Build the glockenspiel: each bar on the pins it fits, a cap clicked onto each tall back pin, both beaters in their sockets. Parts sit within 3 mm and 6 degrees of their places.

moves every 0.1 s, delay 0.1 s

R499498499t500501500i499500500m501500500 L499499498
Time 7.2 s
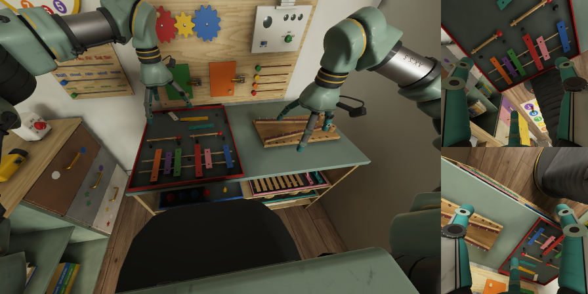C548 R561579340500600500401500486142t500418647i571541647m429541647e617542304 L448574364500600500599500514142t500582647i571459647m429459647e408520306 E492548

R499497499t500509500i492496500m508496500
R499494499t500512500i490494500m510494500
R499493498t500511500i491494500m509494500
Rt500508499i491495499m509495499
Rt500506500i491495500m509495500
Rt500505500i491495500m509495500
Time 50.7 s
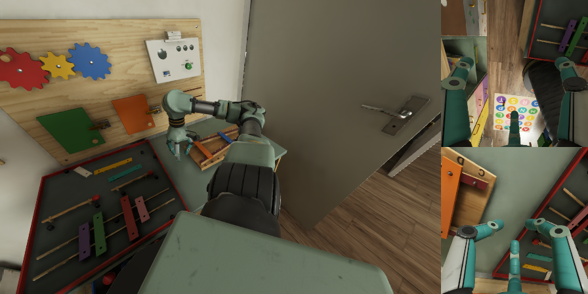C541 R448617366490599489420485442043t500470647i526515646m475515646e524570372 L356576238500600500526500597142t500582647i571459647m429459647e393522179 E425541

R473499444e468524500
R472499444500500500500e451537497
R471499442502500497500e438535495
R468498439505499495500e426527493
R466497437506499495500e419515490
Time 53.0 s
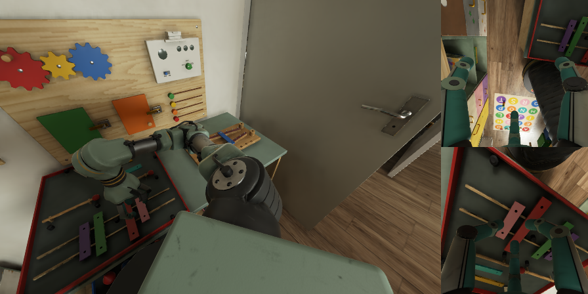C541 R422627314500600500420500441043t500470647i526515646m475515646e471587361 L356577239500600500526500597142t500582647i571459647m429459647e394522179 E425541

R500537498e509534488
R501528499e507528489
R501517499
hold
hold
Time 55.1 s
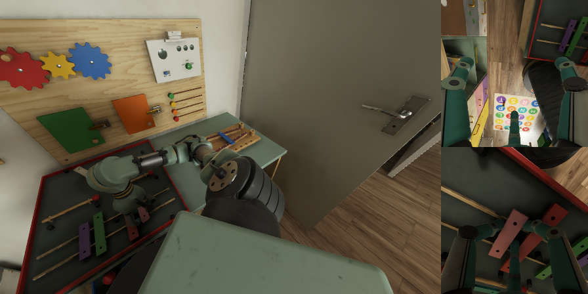C541 R422640314500600500420500441037t500471647i520512647m476514646e474597358 L356576239500600500526500597142t500582647i571459647m429459647e394522179 E425541

Rt500514495i491494495m513492495
Ri491492495
R500498500t500512496m507492497
Ri492491496m503492498
Ri493491496m502492498
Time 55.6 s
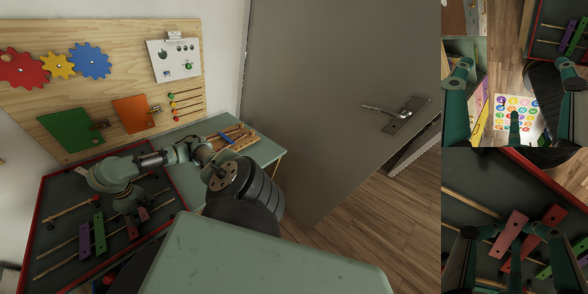C541 R422640314500600499420500440030t500474647i518513645m484513645e474597358 L356576239500600500526500597142t500582647i571459647m429459647e394522179 E425541

hold
Ri495491497m502491498
hold
R501498500
R501488500
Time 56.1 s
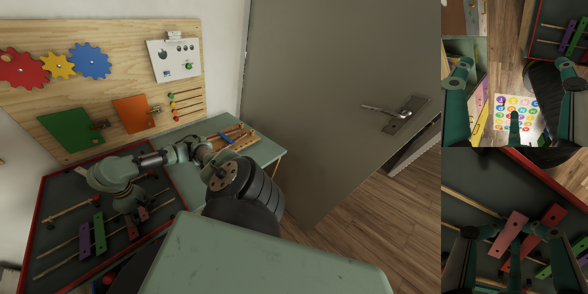C541 R422639314500600500420500440030t500473647i518512645m483512645e474597358 L356576239500600500526500597142t500582647i571459647m429459647e394522179 E425541

R502474501i495490497m501491498
R506456505
R512445511t500513495i497491497e499455519
R518448518497501504500e520465522
R523459523492501509500
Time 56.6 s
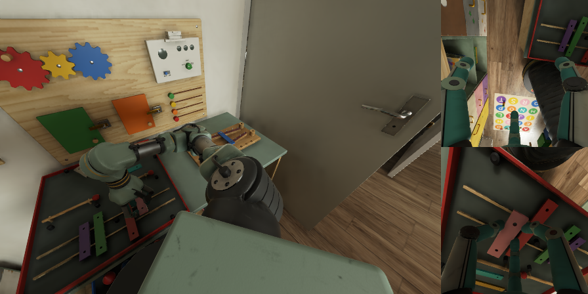C541 R425624317499600499419499441030t500472647i517511645m482511645e475584364 L356576239500600500526500597142t500582647i571459647m429459647e394522179 E425541

R527475528489500513500i499490498m501492498
R529487531488500514500
R528494531489500514500
R523496525491500511500
R516497518494499508500
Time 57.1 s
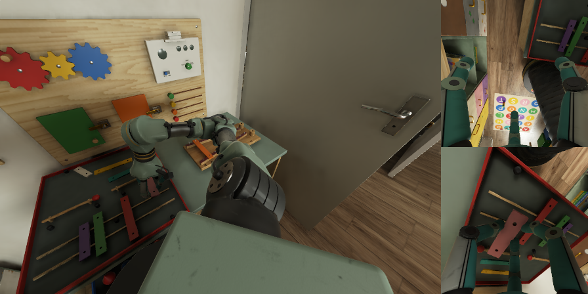C541 R435618328481597483421475444030t500472647i517511645m482511645e504582371 L356576239500600500526500597142t500582647i571459647m429459647e394522178 E425541

R512497513496499505500
R510498511497500504500
R511499511497500504500e530480503
R512499511497501504500e529477502
R512499511497500504500
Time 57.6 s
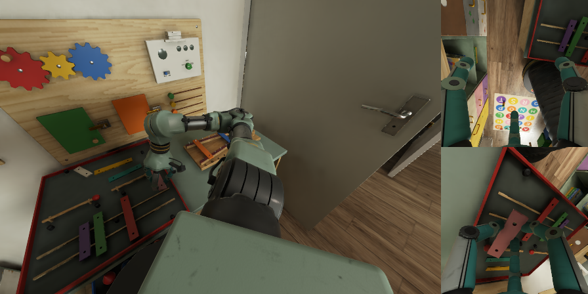C541 R439618334475594478424466445030t500472647i517511645m482511645e518574373 L356577238500600500526500597142t500582647i571459647m429459647e394522179 E425541

R511498510497500504500e524484499
R511499510497499504500e522492497
R513499514497500505500e527518491
R518499520496500506500e531542483
R523498525494500508500e533559474
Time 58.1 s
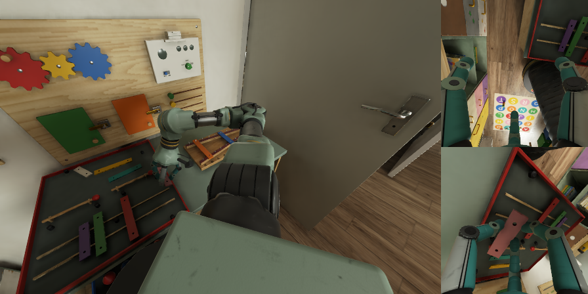C541 R443618339469591473426459446030t500472647i517511645m482511645e530575370 L356577238500600500526500597142t500582647i571459647m429459647e394522179 E425541

R527498528494500508500t500515494i498491497m500492498e532557471
R532498534493500508500
R539499542494500508500
R544499549497500504500
R547499552503500497500
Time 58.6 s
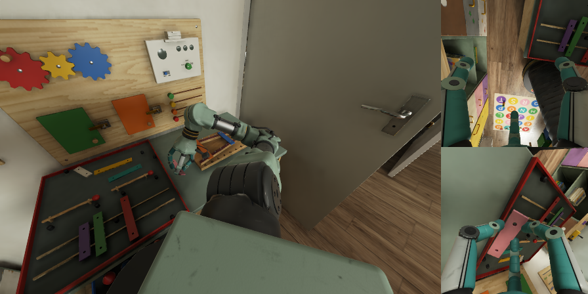C541 R456618354459584465432446451030t500472647i517511645m482511645e544594358 L356576238500600500526500597142t500582647i571459647m429459647e393522179 E425541

R547498552507500492500e517484499
R546497552509500489500e512480503
R546497552509500489500e509483503
R546497553509500489500
R546497553509499490500
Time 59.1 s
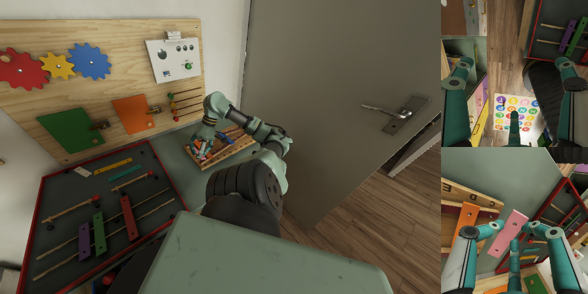C541 R476618376470592474426460446030t500472647i517511645m482511645e550588357 L356577238500600500526500597142t500582647i571459647m429459647e393523179 E425541

R546497553509499490500
R546497553509499490500
R546498553508500490500
R546498553508500490500
R546497553508500491500e490494508
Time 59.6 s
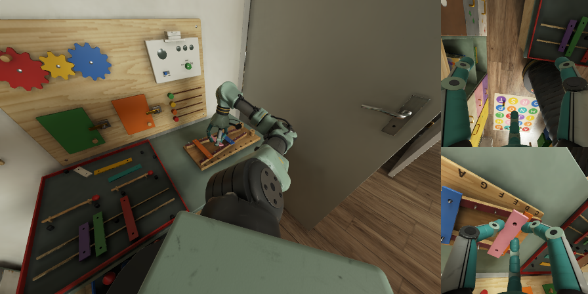C541 R495618399482597484422476442030t500472647i517511645m482511645e551582359 L356576238500600500526500597142t500582647i571459647m429459647e393523179 E425541

R546497552509500491500e489493509
R546497552509500491500e487492510
R544499551509500490500
R543501550510500489500
R536510542508500490500
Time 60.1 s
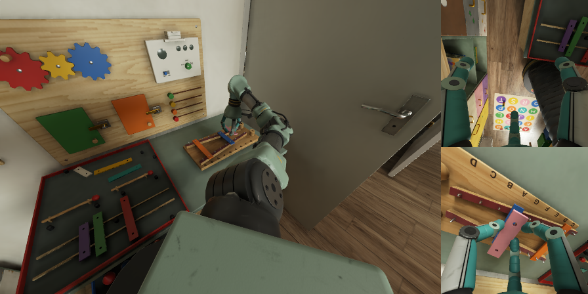C541 R514618421495600495420493440030t500472647i517511645m482511645e546579363 L356576238500600500526500597142t500582647i571459647m429459647e393522178 E425541

R528521532
R517525519
R508521510
R503512503
R501505500
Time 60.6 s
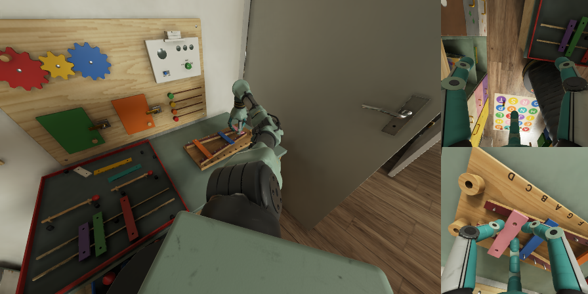C541 R522627429500600499420499440030t500472647i517511645m482511645e541582364 L356576238500600500526500597142t500582647i571459647m429459647e393522178 E425541

R500501499
R500500499501500500500
hold
hold
hold
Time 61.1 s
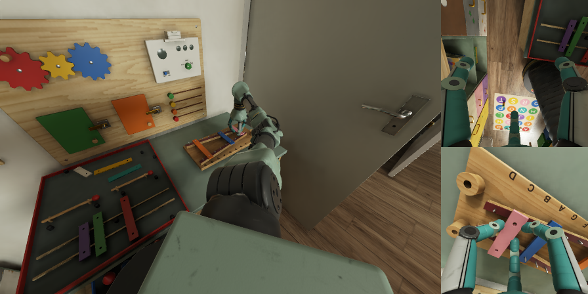C541 R521628430501600500420500440030t500472647i517511645m482511645e541583364 L356576238500600500526500597142t500582647i571459647m429459647e393522178 E425541

hold
R501499498501500501500
R502502497503500501500
R502504497
R502505498
R501505499
R501506499
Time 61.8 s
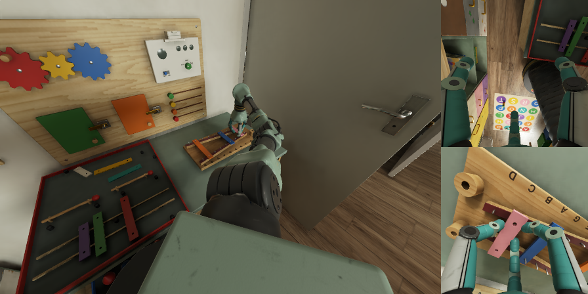C541 R522630429500600502420501440030t500472647i517511645m482511645e542586362 L356576238500600500526500597142t500582647i571459647m429459647e393522178 E425541

R501506499
R501505498
R501504498
hold
R501498499
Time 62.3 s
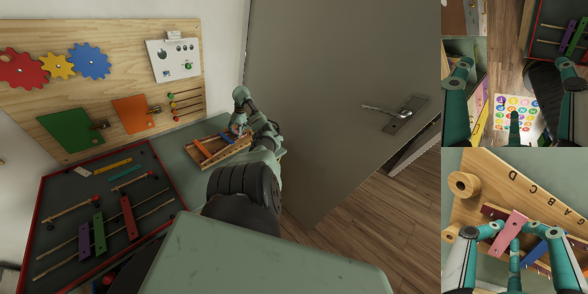C541 R522632430500600502420501440030t500472647i517511645m482511645e542587362 L356576238500600500526500597142t500582647i571459647m429459647e393522179 E425541

hold
hold
hold
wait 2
Rt500514495i497494499m502494499
Rt500507498i499496500m500496500
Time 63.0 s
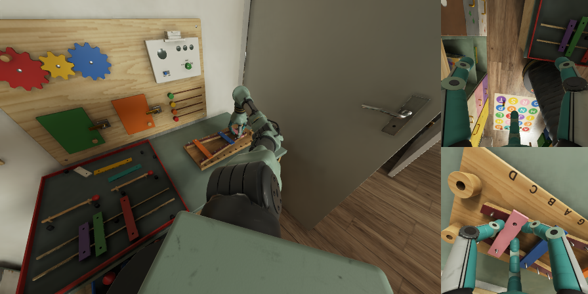C541 R522632429500600502420501440030t500472647i517511645m482511645e542587362 L356576238500600500526500597142t500582647i571459647m429459647e393522178 E425541

R500498498t500499500i501500500m499500500
R500498498t500498500i502500500m498500500
Rt500497500i503501500m497501500
Rt500498500i503501500m497501500
Ri503501500
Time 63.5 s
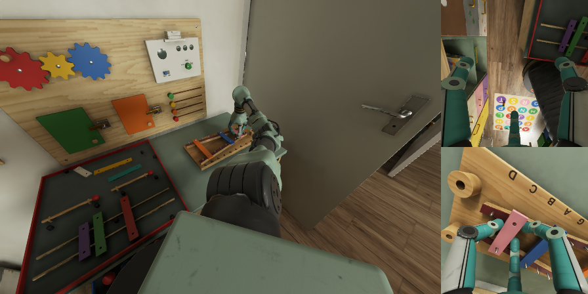C541 R522632429500600502420501440035t500469648i518512645m480512646e542587362 L356576238500600500526500597142t500582647i571459647m429459647e393522178 E425541

Ri503501500
Ri501501500
R501493499
R501485499
R500476499
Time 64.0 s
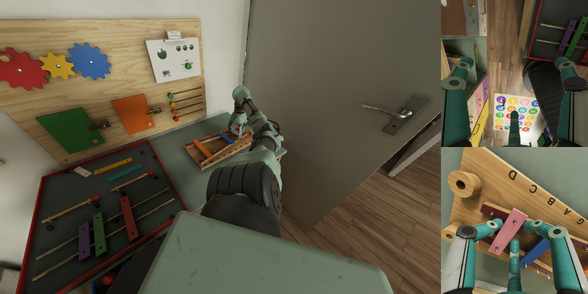C541 R522631429500600502420501440039t500468648i521513645m478513646e542586362 L356576238500600500526500597142t500582647i571459647m429459647e393522178 E425541

R500471499t500501499i503501500m498501500
R500475498i504501501m497502500
Rm497502501
Rt500501500i503501501m497501501
R501497499i502501501m498501501
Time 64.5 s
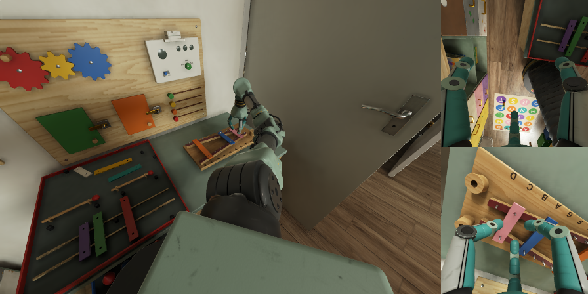C541 R522623429500600502420501440043t500469647i524514646m475514646e543582363 L356576238500600500526500597142t500582647i571459647m429459647e393523178 E425541

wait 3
Rt500492502i507504502m493504502
Rt500476505i521512505m479512505
Rt500460503i534519503m464521503
Rt500457498i536521499m462522498
Ri528516495m472516495
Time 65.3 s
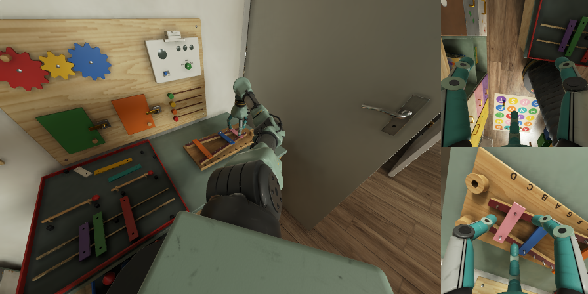C541 R522623429500600502420501440101t500440652i549529651m450529652e543582363 L356576238500600500526500597142t500582647i571459647m429459647e393522178 E425541

Rt500484496
Rt500494498
Rm498501499
R500497498t500505500i497498500m503498500
R494492495500497501500t500513500i489494500m510494500
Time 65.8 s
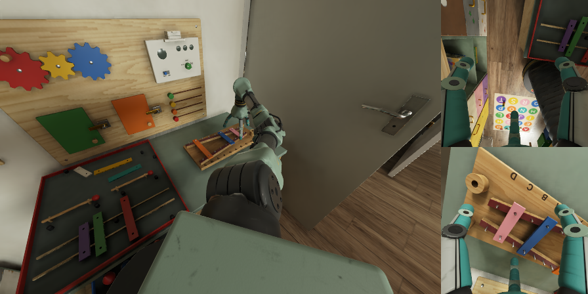C541 R522623429500600502420501440142t500418647i570541646m429541647e543582363 L356576238500600500526500597142t500582647i571459647m429459647e393522178 E425541

R485486490500494503500m510494500
R467487482500489505500t500510499i491494499m509495499
R451491475499484507500t500506499i491494499m509495499
R440496469498480509500t500505500i490494500m510495500
R436498467498478510500t500505500i489494500m510494500
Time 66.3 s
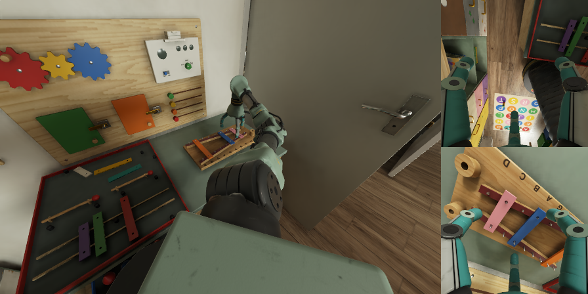C541 R510619424494600501428497430114t500434647i555532646m444532646e544582363 L356576238500600500526500597142t500582647i571459647m429459647e393522178 E425541

R434498466498477511500t500506500i488494500m511494500
R434498467498478511500t500508500i489494500m510494500
R434498467498478511500t500508500i489494498m510494500
R434498467498478511500t500509500i489494494m510494496e477504508
R434498467498478510500t500509500i490494491m510494493
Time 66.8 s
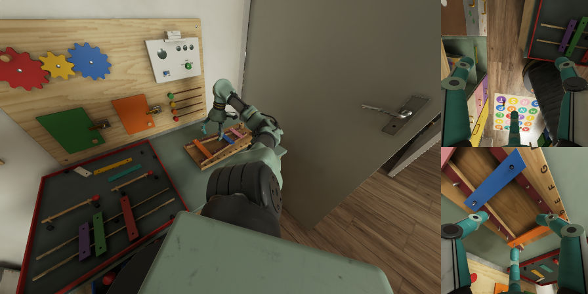C541 R483619411481598495455486412084t500444647i539523645m458524647e539583365 L356576238500600500526500597142t500582647i571459647m429459647e393522178 E425541

R434498467498478510500t500509500i490494488m511494489
R434498468498478510500t500510498i496498494m505497494
R435498468498477511500t500512492i497498495m504498494e467498510
R437497470498477512500t500512489m503498495e466501508
R441498471498477512500t500511489i500499500m501499498e461505507
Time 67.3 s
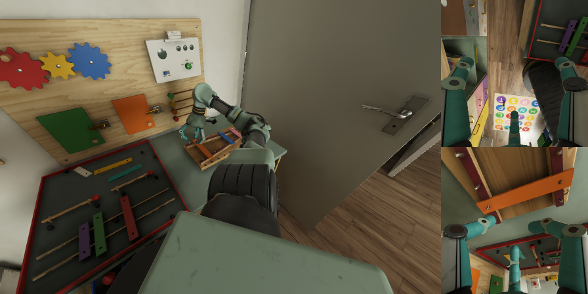C541 R456620397471594484487480403055t500460642i528517634m470517636e527583369 L356576238500600500526500597142t500582647i571459647m429459647e393522178 E425541

R445498473498477511500t500506498i496498498m504498498e459509504
R447498474499477510500t500498502i500500499m500500499
R446498473501478507500t500500499i500500499
R443498472504480503500t500501498i500500499m501499499
R439498470508482497500t500503495i501501500m499500500
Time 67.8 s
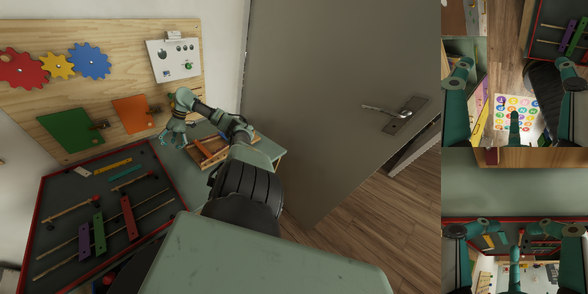C541 R432620386467590472521478405049t500466636i527516632m473516633e509586370 L356576238500600500526500597142t500582647i571459647m429459647e394522178 E425541

R435497468512483494500
R433497467514483491500e415503484
R434496467515483490500
R436496468515483490500
R440495469516482490500
